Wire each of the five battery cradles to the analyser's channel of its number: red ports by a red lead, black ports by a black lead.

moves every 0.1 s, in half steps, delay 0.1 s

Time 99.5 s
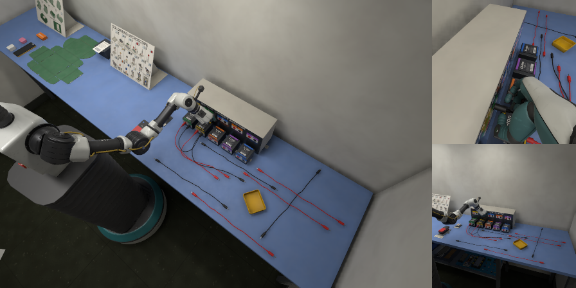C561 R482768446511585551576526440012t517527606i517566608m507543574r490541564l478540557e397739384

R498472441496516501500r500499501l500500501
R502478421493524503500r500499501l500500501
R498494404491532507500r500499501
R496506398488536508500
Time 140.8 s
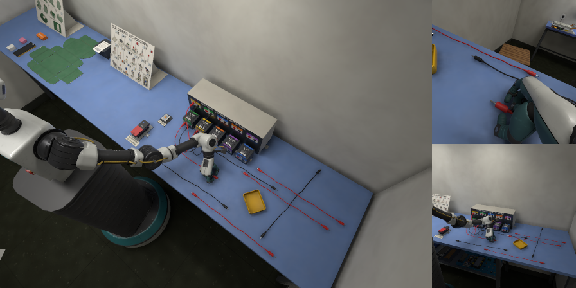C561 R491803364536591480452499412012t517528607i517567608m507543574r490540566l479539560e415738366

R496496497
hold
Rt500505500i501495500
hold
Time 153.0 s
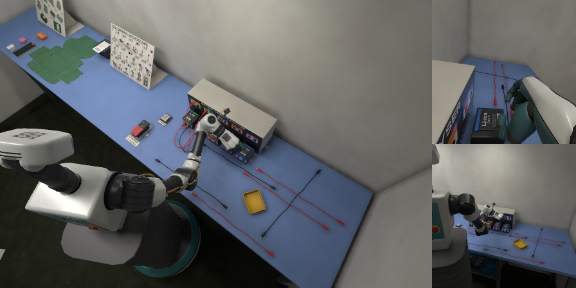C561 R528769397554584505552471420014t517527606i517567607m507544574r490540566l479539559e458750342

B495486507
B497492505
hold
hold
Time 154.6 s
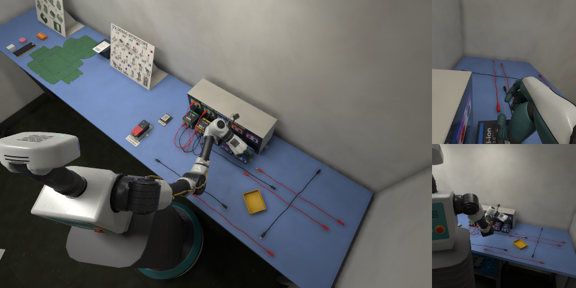C561 R541774387556583506543477413014t517527606i517567607m507544574r490540566l479539559e470750335

R573532419512532502500
R568534414511534506500
R564534412509536508500
R561534409508538510500
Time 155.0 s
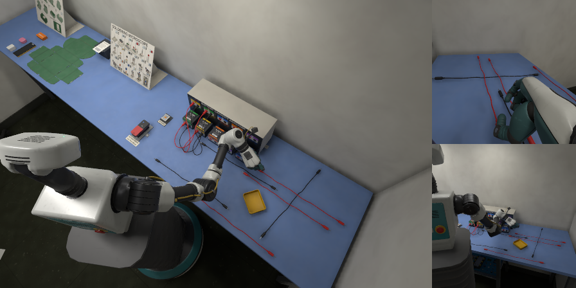C561 R555781372555584500524485404014t517527606i517567607m507544574r490540566l479539559e479747329

R556532410510540512500
R544534420510536514500
R529536438512530514500
R512536464512520512500
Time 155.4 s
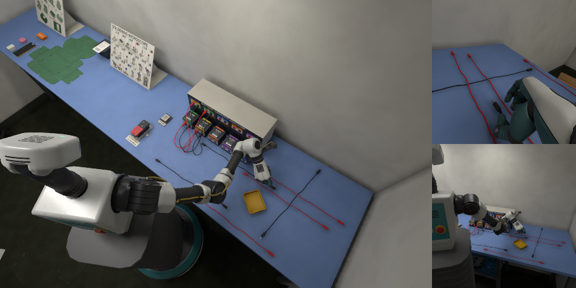C561 R565789355546588493499492400014t517527606i517567607m507544574r490540566l479539559e489741325

R503530484513512508500
R497518495509506506500
R498504498
R498496500
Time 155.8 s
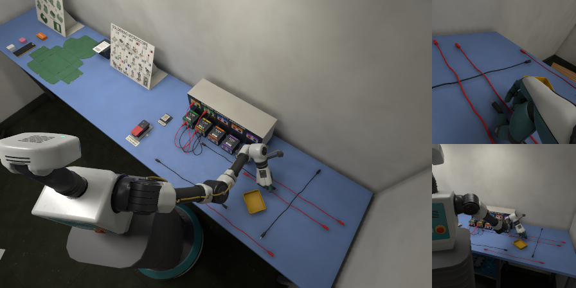C561 R567795352540591496491499400014t517527606i517567607m507544574r490540566l479539559e491739325

hold
hold
hold
R508514491500504498500
R515530482502506498500t500506498i501495498m500500499r500500499l500501499
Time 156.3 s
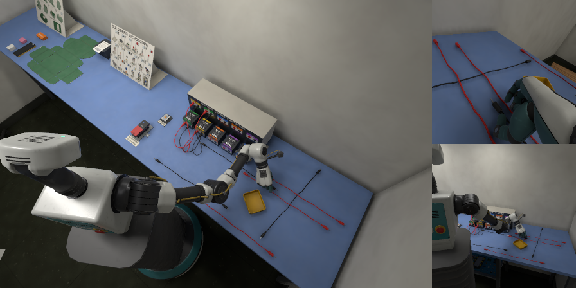C561 R567796351541591495490499400014t517527606i517567607m507544574r490540566l479539559e491739326

R511536484502506500500t500502500i500499500m499500501r500500501l500501500
R504530490t501508497i502492497m500500499r500500499l500500499
R498516498t500498501i500501501m500500501r500500501l500500501
Rt501505498i501494498m500500499r500500499l500500499
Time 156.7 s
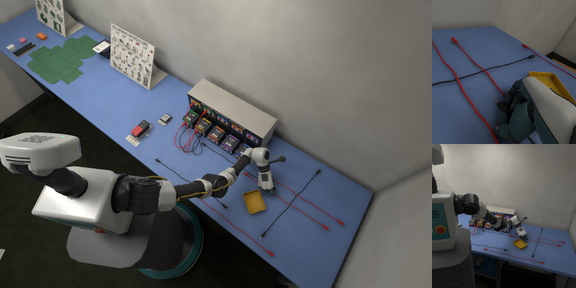C561 R569803349540591495488500401005t518532605i519562606m506544573r490540565l479539559e490737332

Rt500496502i499504502m500500501r500500501l500500501
hold
R496496497i498505502
hold
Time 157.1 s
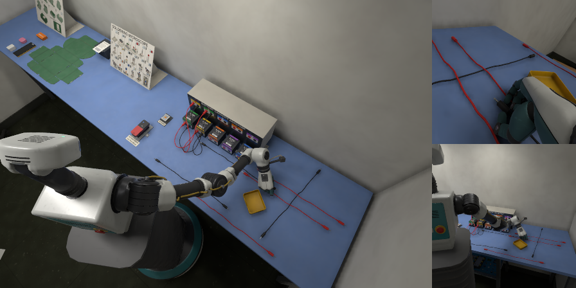C561 R569803349540591495488500401010t518529606i517565607m506543574r490540566l479539560e490737332

Ri499502501
Rt499505500i500496501
Rt500505500
Ri501495500
Ri501494499
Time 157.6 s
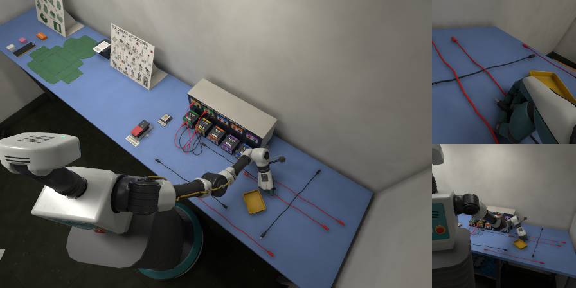C561 R569803349540591495488500401005t518533607i518563609m506543574r490540566l479539560e490737332

Ri501494499
Rt500497499i500499499
Rt500504497i501493496m500500499r500500498l500500499
Rt501512494i502487493m500500497r500500497l501500497
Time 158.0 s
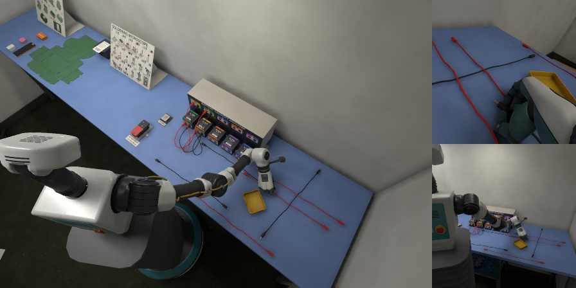C561 R569803349540591495488500401004t518532606i518560608m506543574r490540566l479539560e490737332

R496494499498500498500t502517492i503484491
R496478499495496493500t502513494i503487493m500500497r500500497l501501497
R493460503492490486500t501508497i502491496m500500497r500500497l501500497
R486438508488482478500t501505498i501494497m500500497r500500497
